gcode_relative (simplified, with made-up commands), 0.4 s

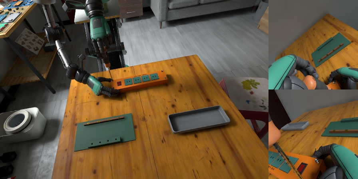R 467 48 705, -20 81 -55, 97 24 0, 68, tips 15 7 124, 23 91 125, 6 89 125, -10 43 56, -22 42 51. L 443 40 896, 2 2 -100, -100 -4 -2, 24, tips 14 -27 124, 23 -65 125, 6 -67 126, -10 -43 56, -21 -38 54. Base. Camera 961 143 1237, -64 0 -77, 13 99 -10

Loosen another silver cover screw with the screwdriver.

T1 G91 G1 X0.0 Y0.0 Z0.0 A0.0 B0.0 C0.0 S53.5
T2 G91 G1 X2.5 Y1.3 Z0.1 A0.2 B-0.2 C44.7 S9.4
